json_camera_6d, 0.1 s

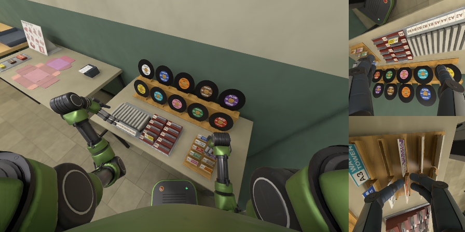R 222 234 798, -21 69 70, -46 56 -69, 12, tips 0 -15 145, 12 14 147, -12 14 146. L -370 -12 686, 42 36 84, -58 -60 55, 126, tips 0 75 145, 12 -74 147, -12 -74 147. Base. Camera 878, 0 -56 -83
{"right": {"position": [0.222, 0.234, 0.798], "rotation": [0.862, 0.466, -0.201, -0.462, 0.558, -0.689], "gripper": 0.012, "thumb": [0.000, -0.015, 0.145], "index": [0.012, 0.014, 0.147], "middle": [-0.012, 0.014, 0.146]}, "left": {"position": [-0.370, -0.012, 0.686], "rotation": [-0.700, 0.713, 0.045, -0.579, -0.604, 0.547], "gripper": 0.126, "thumb": [0.000, 0.075, 0.145], "index": [0.012, -0.074, 0.147], "middle": [-0.012, -0.074, 0.147]}, "base": [0.000, 0.000, 0.000]}

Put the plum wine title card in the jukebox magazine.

{"right": {"position": [0.258, 0.252, 0.799], "rotation": [0.863, 0.461, -0.205, -0.465, 0.567, -0.680], "gripper": 0.012, "thumb": [0.000, -0.014, 0.145], "index": [0.012, 0.014, 0.147], "middle": [-0.012, 0.014, 0.147]}, "left": {"position": [-0.370, -0.012, 0.686], "rotation": [-0.701, 0.712, 0.044, -0.579, -0.604, 0.547], "gripper": 0.126, "thumb": [0.000, 0.075, 0.145], "index": [0.012, -0.074, 0.147], "middle": [-0.012, -0.074, 0.147]}, "base": [0.000, 0.000, 0.000]}
